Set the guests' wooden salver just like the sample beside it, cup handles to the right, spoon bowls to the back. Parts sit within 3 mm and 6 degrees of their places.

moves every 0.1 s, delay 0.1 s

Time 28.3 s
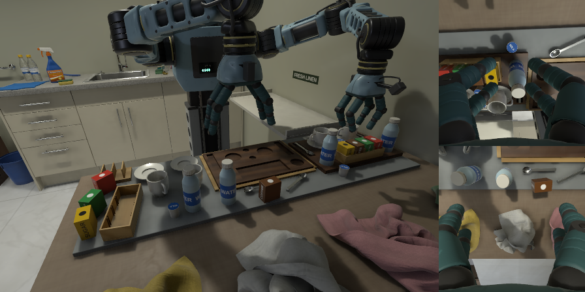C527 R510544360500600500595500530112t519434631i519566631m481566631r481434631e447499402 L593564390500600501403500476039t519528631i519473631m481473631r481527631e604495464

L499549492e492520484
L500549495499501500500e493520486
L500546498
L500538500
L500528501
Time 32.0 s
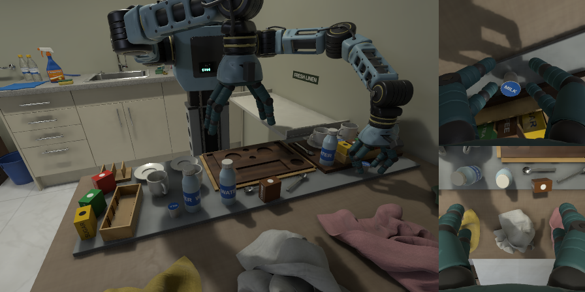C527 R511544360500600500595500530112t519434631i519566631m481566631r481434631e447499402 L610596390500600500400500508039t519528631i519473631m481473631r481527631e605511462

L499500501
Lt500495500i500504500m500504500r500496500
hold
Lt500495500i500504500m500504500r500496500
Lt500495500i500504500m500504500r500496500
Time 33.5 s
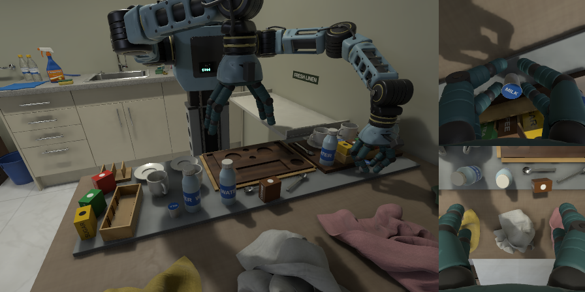C527 R510544360500600500595500530112t519434631i519566631m481566631r481434631e447499402 L610593390500600499400500508016t519516631i519484630m481480632r481520631e605510462

L499485501
L499490502m500503499r500497499
hold
hold
Lm500503499r500497499
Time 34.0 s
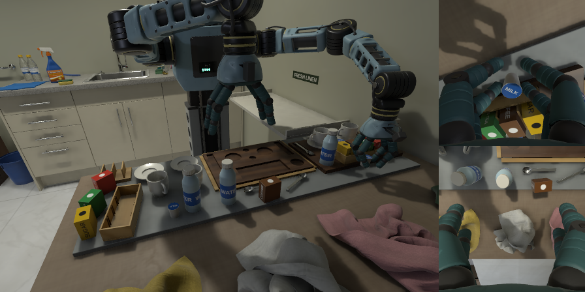C527 R511544360500600500595500530112t519434631i519566631m481566631r481434631e447499402 L610590390500600500400500508019t519518631i519482631m481480632r481520632e606508463

L499499501m500504499r500496499
L499497501
L499487501
L498474501e499487501
L497455502500497500500m500505499
L493441504500494500500r500495498
L483434509500491500500
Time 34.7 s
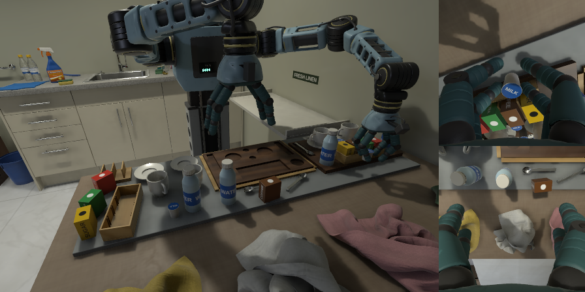C527 R511544360500600500595500530112t519434631i519566631m481566631r481434631e447499402 L609580390500600499400500506019t519518631i519482631m481481632r481520632e607502466

L471437515501489500500m500505498
L456454523501486500500r500495499
L443472530501484500500e502478514
L433488535501482500500e500481511
L427495538501481500500m500505498
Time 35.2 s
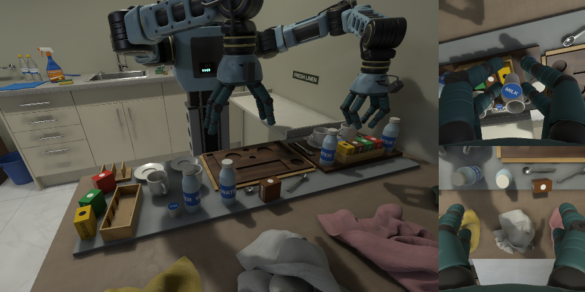C527 R510543360500600500595500530112t519434631i519566631m481566631r481434631e447499402 L593559398501600499401501488019t519518631i519482631m481481631r481519631e608491473

L424498539501480501500m500506498r500494498
L424499540501479501500
L424500540500479501500r500493498e485483490
L424500540500479501500e479481485
L424500540501480501500e473480480
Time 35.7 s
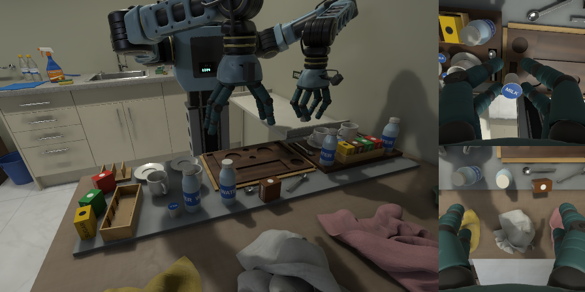C527 R510543360500600500595500530112t519434631i519566631m481566631r481434631e447499402 L561559412502600499409501459019t519518631i519482631m481481631r481519631e604483472

L425502539501481501500e468481476
L432512536501482501500m500506499r500493498e465486473
L441525531500484501500e464493470
L456545524500486501500e465505467
L470560516500488501500m500507498r500492498e468515466
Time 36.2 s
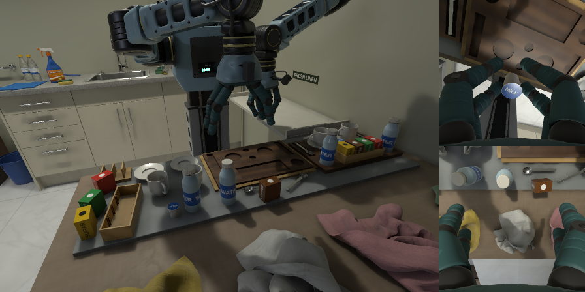C527 R510543360500600500595500530112t519434631i519566631m481566631r481434631e447499402 L531564426502600499423501436019t519518631i519482631m481481631r481519631e589478459

L483565510500491502500e474522469
L492559506500494502500
L497546504
L498532503
L499518502m500508498
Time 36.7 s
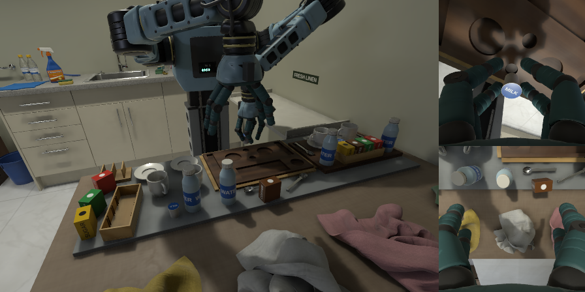C527 R510544360500600500595500530112t519434631i519566631m481566631r481434631e447499402 L525588429501600500431501428019t519518631i519482631m481481631r481519631e581486449

hold
hold
hold
Lm500508497
Lr500492497
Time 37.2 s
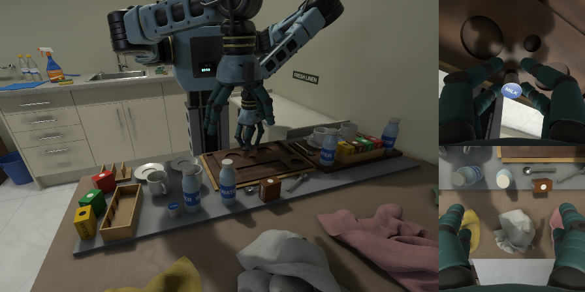C527 R510544360500600500595500530112t519434631i519566631m481566631r481434631e447499402 L525591429501600500431500428019t519518631i519482631m481481631r481519631e581487448

hold
L500500501m500508497
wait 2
L501501501m500509497r500491497
hold
L501503501
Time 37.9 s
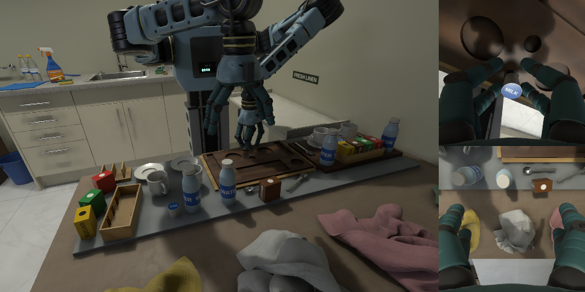C527 R510544360500600500595500530112t519434631i519566631m481566631r481434631e447499402 L525591429501600500431500428019t519518631i519482631m481481631r481519631e581488448

L500504501
L500505501
L500505501
Lm500509498
hold
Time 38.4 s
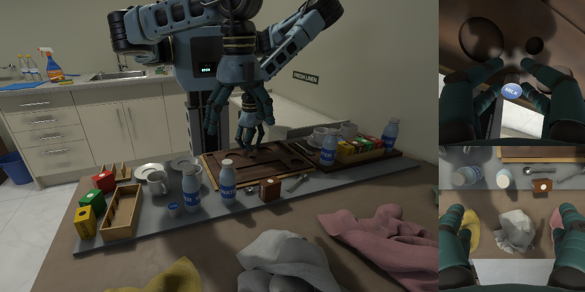C527 R510544360500600500595500530112t519434631i519566631m481566631r481434631e447499402 L526594429501600500431500428019t519518631i519482631m481481631r481519631e580489447

hold
Lm500510497
L500500501
L500502501
L500503501
L500503501r500490498
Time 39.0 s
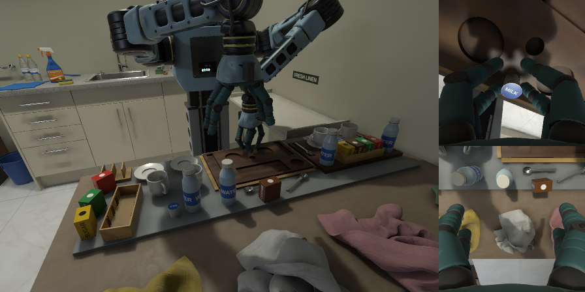C527 R510544360500600500595500530112t519434631i519566631m481566631r481434631e447499402 L526594429501600500431500428019t519518631i519482631m481481631r481519631e580489447

Lt500509500i500491500m500501498r500500499
Lm500500498r500501499
L499500501t500507500m500498498r500502498
Lm500497499r500503499
Lm500497499r500503499
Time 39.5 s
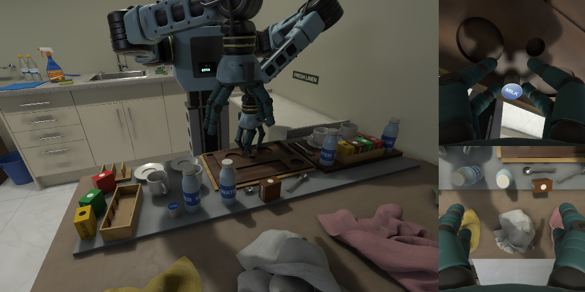C527 R510544360500600500595500530112t519434631i519566631m481566631r481434631e447499402 L525595429501600500431500428036t519526631i519474631m481479630r481521630e580490447

L500500501m500495501r500504501
L500495501r500504501
L500487501
L502480496500497500500m500498501
L507477488500491500500
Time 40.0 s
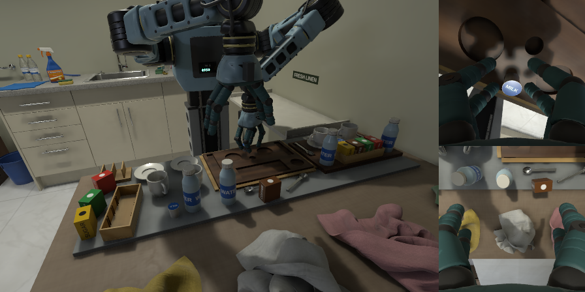C527 R510544360500600500595500530112t519434631i519566631m481566631r481434631e447499402 L526591428501600499431500427037t519527631i519473631m481474631r481526631e581488448

L514480475500481500500t500495500i500505500m500504500r500496500
L521485461500468500500
L525491452500458500500t500495500i500505500m500505500r500496500
L526496449500453500500t500496500i500505500m500504500r500496500
L526498450499451500500t500497499i500504499m500504499r500496499e505514497
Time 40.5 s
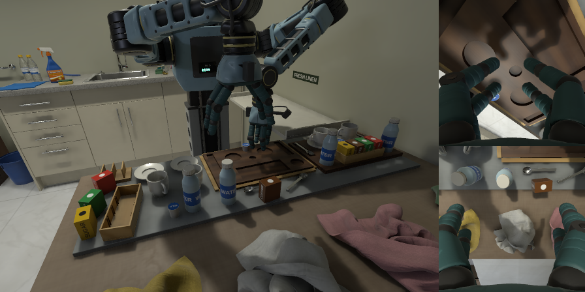C527 R510544360500600500595500530112t519434631i519566631m481566631r481434631e447499402 L535585412500600501472501404026t519521631i519479631m481479631r481521631e586488451

L526500452499450500500t500498500i500502500m500502500r500498500e502515495
L526502452499449500500t500497499i500504499m500504499r500496499e500519493
L527504451499449500500t500501501i500499501m500499501r500501501e498525490
L526507451499453500500t500498499i500505499m500504499r500496499e495529488
L525512453500459500500t500501501i500499501m500499501r500501501e488528486
